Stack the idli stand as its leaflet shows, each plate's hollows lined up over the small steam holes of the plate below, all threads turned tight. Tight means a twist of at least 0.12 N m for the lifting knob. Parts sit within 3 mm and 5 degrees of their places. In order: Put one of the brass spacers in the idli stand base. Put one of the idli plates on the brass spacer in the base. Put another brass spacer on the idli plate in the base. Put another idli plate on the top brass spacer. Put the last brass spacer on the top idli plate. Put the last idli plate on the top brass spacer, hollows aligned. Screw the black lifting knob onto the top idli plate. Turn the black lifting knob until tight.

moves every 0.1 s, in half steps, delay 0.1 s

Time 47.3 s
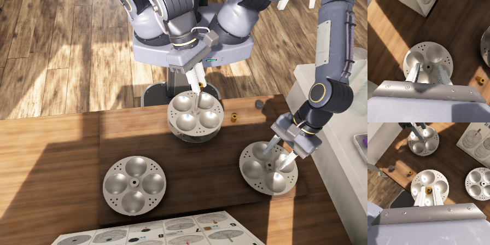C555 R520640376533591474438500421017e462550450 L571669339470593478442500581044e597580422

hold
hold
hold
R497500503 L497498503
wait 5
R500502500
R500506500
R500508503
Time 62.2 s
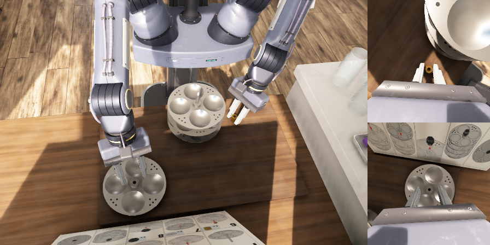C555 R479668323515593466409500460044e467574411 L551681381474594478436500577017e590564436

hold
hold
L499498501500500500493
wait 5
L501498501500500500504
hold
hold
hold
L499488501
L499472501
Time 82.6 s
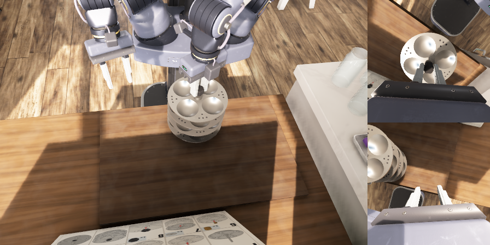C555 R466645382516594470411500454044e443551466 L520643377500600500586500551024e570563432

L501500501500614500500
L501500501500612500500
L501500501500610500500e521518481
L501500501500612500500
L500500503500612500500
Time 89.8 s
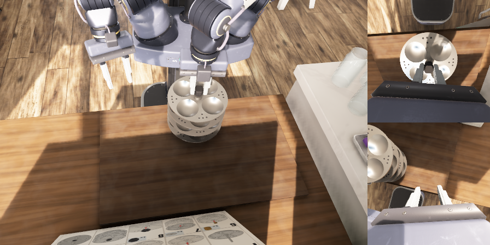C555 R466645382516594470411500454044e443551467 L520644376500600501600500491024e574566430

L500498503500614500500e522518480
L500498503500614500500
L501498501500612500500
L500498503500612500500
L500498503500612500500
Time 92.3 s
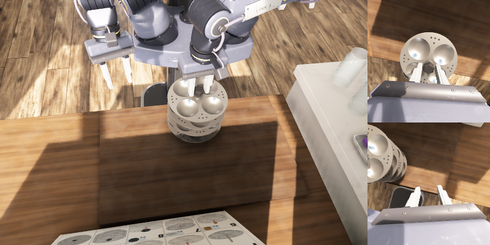C555 R466645382516594470411500454044e443551466 L519644377500600500408500460034e586580418

L501498501499390501500
L502500504500388500500
L502498504500388500500
L500498503500388500500
L501498501500388500500e485484513
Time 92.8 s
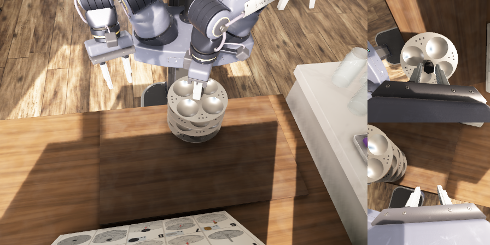C555 R466645382516594470411500454044e443551466 L520644377500600500484500401034e582574422

L501498501500388500500
L501498501500388500500
L501498501500388500500
L501498501500388500500
L500498503500390500500e485488513
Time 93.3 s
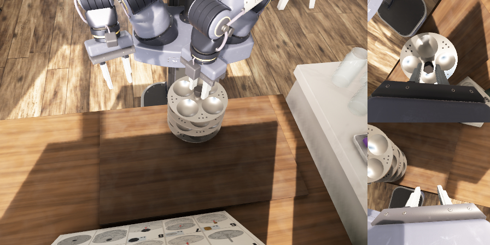C555 R466645382516594470411500454044e443551466 L520644377500600501575500434034e578569426

L500498503500390500500
L501500501500390500500
L500498503500386500500
L500498503500386500500
L501498501500388500500
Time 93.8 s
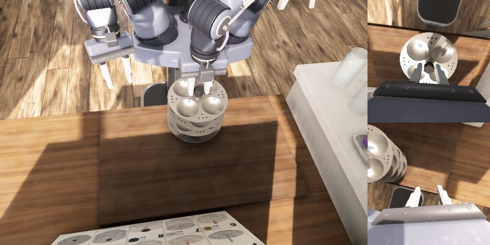C555 R466645382516594470411500454044e443551466 L519644377500600501596500528034e573565430

L501498501499388499500e483490515
L501498501497388500500
L503500503499386501500
L502498504500386500500
L500498503500394500500
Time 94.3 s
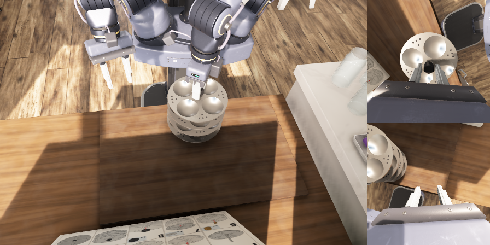C555 R466645382516594470411500454044e443551466 L520644377500600500537500593034e568562434

L499498501500434500500
L501500501
L504500501500496500500
L503500503500500500481
hold
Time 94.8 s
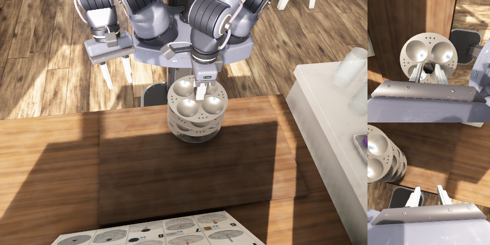C555 R466645382516594470411500454044e443551466 L520644376500600500487500599034e564561436

hold
hold
hold
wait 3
L501498501500544500500
L501498501500590500500
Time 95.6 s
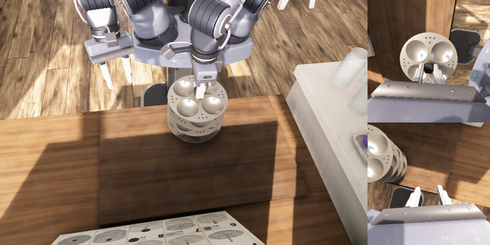C555 R466645382516594470411500454044e443551466 L520644377500600500487500599024e564561436

L501498501500612500500
L501498501500610500500
L501498501500614500500e528514479
L501498501500612500500
L501498501500610500500
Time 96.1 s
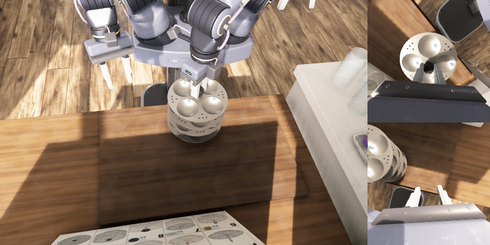C555 R466645382516594470411500454044e443551466 L520644377500600500564500577024e570563433

L501498501500610500500
L501498501500610500500
L500498503500612500500
L500498503500612500500
L500498503500614500500e523522478
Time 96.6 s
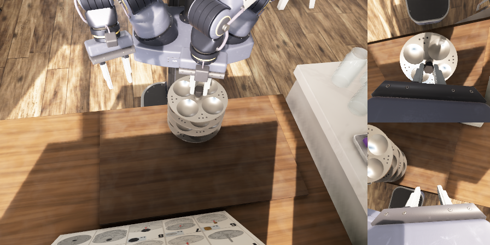C555 R466645382516594470411500454044e443551466 L520644377500600500598500479024e575567429

L500498503500614500500
L501498501500610500500
L500500503500614500500
L500500503500610500500
L500500503500610500500
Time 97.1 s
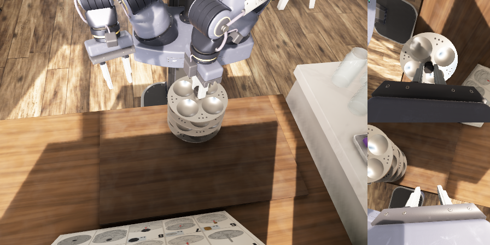C555 R466645382516594470411500454044e443551466 L520644376500600500533500406024e580571424

L500500503500612500500
L500500503500612500500e516526480
L500500503500614500500
L500500503500612500500
L500500503500610500500
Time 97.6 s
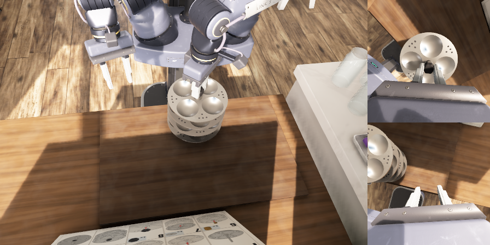C555 R466645381516594470411500454044e443551466 L520644376500600500438500422024e584577420

L500500503500610500500
L500500503500614500500e512528481
L500500503500610500500
L500500503500604500510
L500500503500568500500
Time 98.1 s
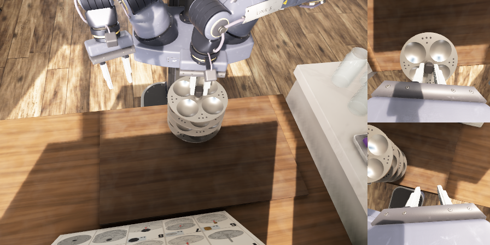C555 R466645381516594470411500454044e443551466 L520644376500600500401500510024e587583416

hold
hold
hold
hold
L501498501500492500500
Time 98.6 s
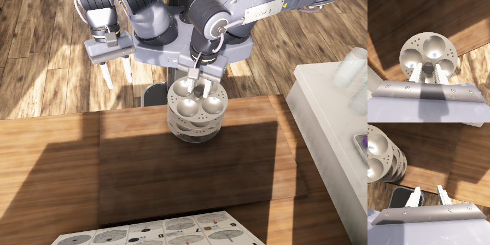C555 R466645382516594470411500454044e443551466 L519644377500600500408500539034e587585415

L501498501500456500500e500496503
L501498501499414501500
L501498501499392501500
L503498503500390500500
L501498501500388500500e488480513
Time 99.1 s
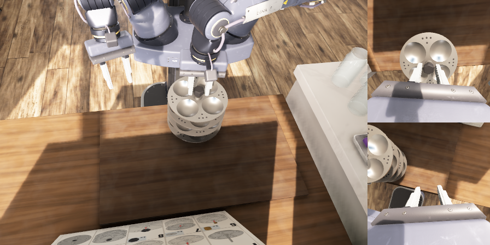C555 R466645382516594470411500454044e443551466 L520644376500600500400500490034e587582417

L500498503500388500500
L500498503500386500500
L501498501500388500500
L501498501500390500500
L501498501500388500500e486484512
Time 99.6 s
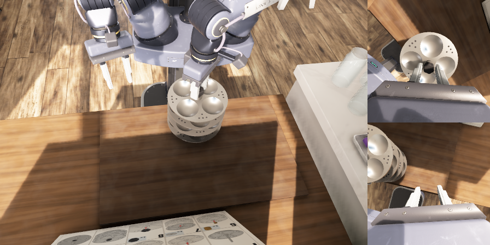C555 R466645382516594470411500454044e443551466 L519644377500600500456500410034e583575421

L501498501500390500500
L503498503500388500500
L502498504500388500500
L500498503500388500500
L501498501500388500500
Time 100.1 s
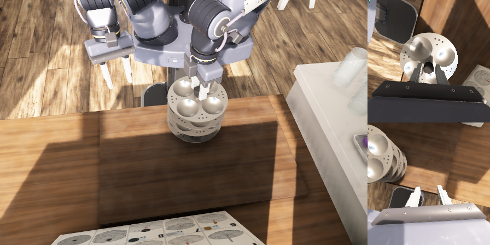C555 R466645382516594470411500454044e443551466 L520644377500600500552500415034e579570425

L501500501500386500500e483488512
L501498501500388500500
L501498501500390500500
L500498503499390501500
L500500503500388500500
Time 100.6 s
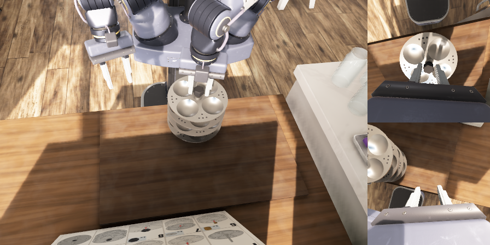C555 R466645382516594470411500454044e443551466 L520644376500600501600500498034e574566429

L500498503500388500500
L501498501500388500500
L503498503500388500500e485490513
L503498503500390500500
L501498501500388500500
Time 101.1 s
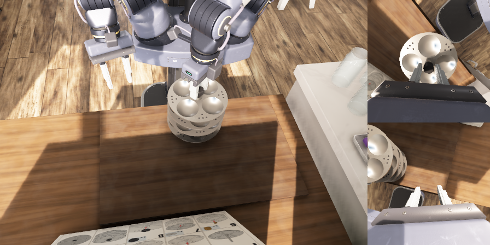C555 R466645382516594470411500454044e443551466 L520644377500600501555500584034e568563433

L500500503499394501500
L500500503497432500500
L501498501500474500500
hold
L501500501500500500481
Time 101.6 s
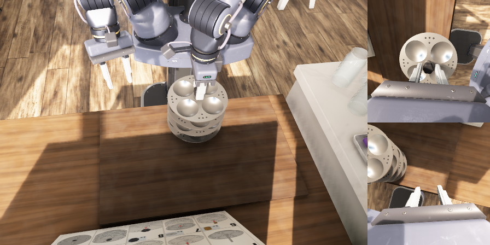C555 R466645382516594470411500454044e443551466 L519644377500600500488500599034e564561436

hold
hold
hold
L501498501
hold
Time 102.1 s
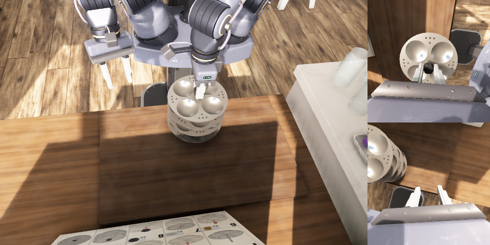C555 R466645382516594470411500454044e443551466 L519644377500600500487500599024e564561436

hold
hold
L501498501500546500500
L503498503500590500500
L503498503500608500500
L501498501500610500500e526514481
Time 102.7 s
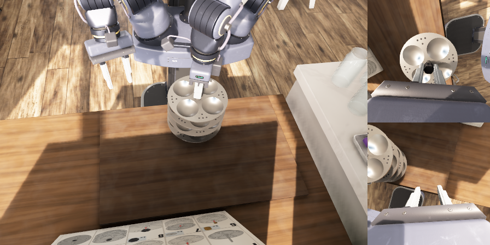C555 R466645382516594470411500454044e443551466 L519644377500600500519500598024e566562435

L501498501500612500500
L501498501500612500500
L501498501500610500500
L501498501500610500500
L501498501500610500500
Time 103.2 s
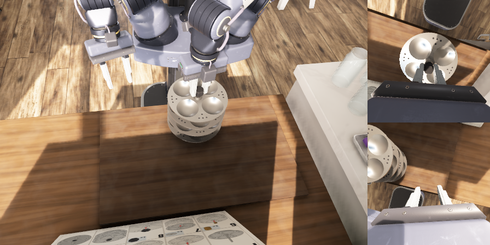C555 R466645382516594470411500454044e443551466 L520644377500600500596500527024e572565431

L501498501500610500500e522518480
L501498501500610500500
L501498501500614500500
L501498501500610500500
L500498503500612500500
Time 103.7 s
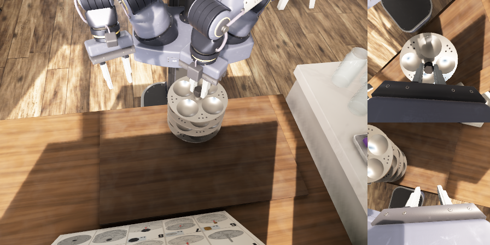C555 R466645382516594470411500454044e443551466 L520644377500600500575500434024e577569427

L500498503500612500500
L500498503500614500500e519524480
L500498503500614500500
L500498503500614500500
L500498503500612500500
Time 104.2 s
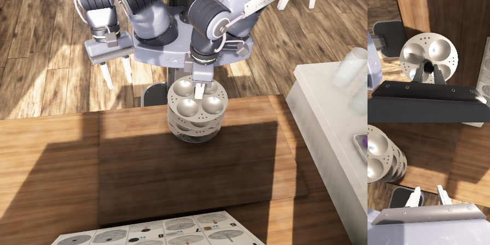C555 R466645381516594470411500454044e443551466 L520644376500600500484500401024e582574422

L500498503500612500500
L500498503500612500500e515526481
L500500503500610500500
L500500503500612500500
L500500503500614500500
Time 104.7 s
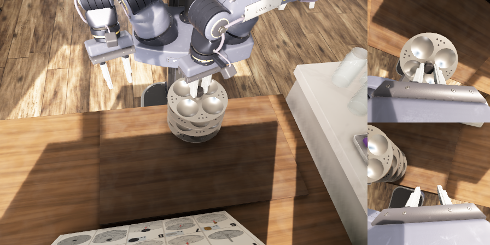C555 R466645381516594470411500454044e443551467 L520644376501600500408500460024e585580418

L500500503500614500500
L500500503500606500510e511528483
L502500504501566501500
L502500504501526501500
L500498503500504500500
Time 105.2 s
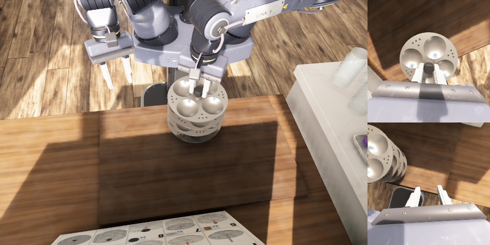C555 R466645381516594470411500454044e443551466 L520645377500600500408500539033e588585415

L501498501500492500500
L501498501500454500500
L501500501500414500500
L500498503500394500500
L501498501500390500500e490480513
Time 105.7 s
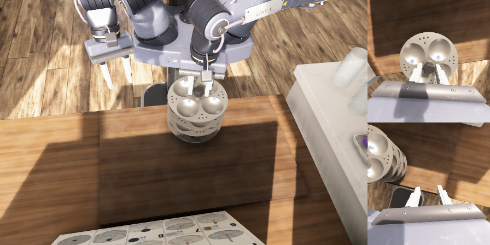C555 R466645382516594470411500454044e443551466 L520645377500600500400500500034e587583416

L501498501500388500500
L501500501500388500500
L501498501499390499500
L500498503500388500500e488480513
L500498503500390500500
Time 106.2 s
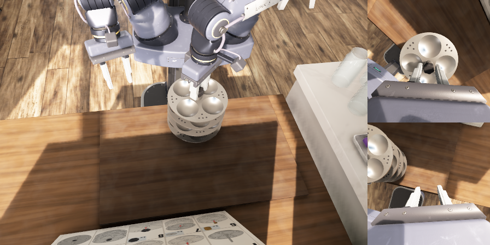C555 R466645382516594470411500454044e443551466 L520645376501600500447500415034e584577420

L503498503500388500500
L501498501500388500500
L500498503500388500500e486484515
L500498503500390500500
L501498501500390500500
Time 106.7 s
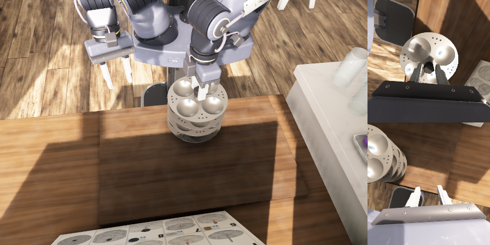C555 R466645382516594470411500454044e443551466 L519645377500600501543500410034e580572424

L501498501500388500500
L500498503500386500500
L500498503500388500500
L501498501500388500500e485488513
L501498501500388500500
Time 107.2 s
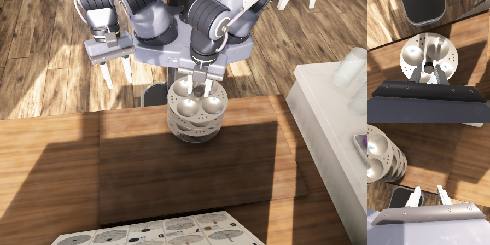C555 R466645382516594470411500454044e443551466 L519644377500600501599500489034e575567428

L501500501500390500500
L502498504499388499500
L502498504499388499500
L501498501499386501500
L501498501499388501500e483492512
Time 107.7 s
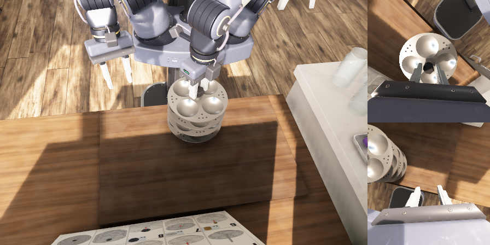C555 R466645382516594470411500454044e443551466 L519644377500600500563500577034e569563433

L501498501500388500500
L501498501500396500500
L501500501500432500500
hold
L500500503500496500500
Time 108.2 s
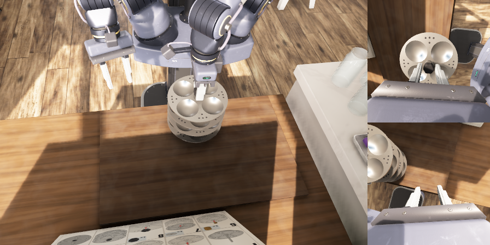C555 R466645382516594470411500454044e443551466 L520645377500600500488500599034e565561436

L501498501500500500481
hold
hold
hold
hold
hold
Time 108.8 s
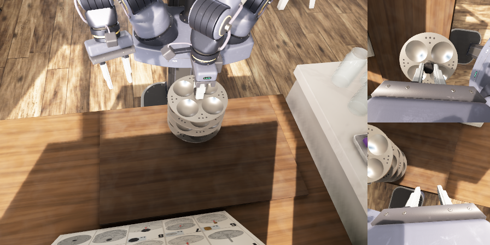C555 R466645382516594470411500454044e443551466 L520644376500600501488499599024e564561436

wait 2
L501500501499546501500
L500500503499590501500
L500500503499612501500
L501500501499614501500
L501500501500614500500
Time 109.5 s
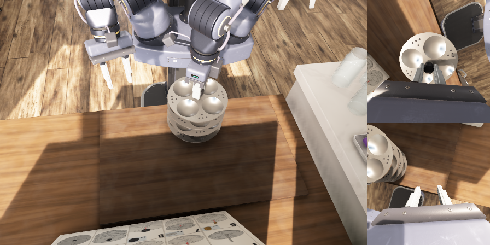C555 R466645381516594470411500454044e443551466 L520644377500600500547500588024e567562434

L501500501500612500500e528514479
L501500501500612500500
L500500503500612500500
L500500503500612500500
L500500503500612500500
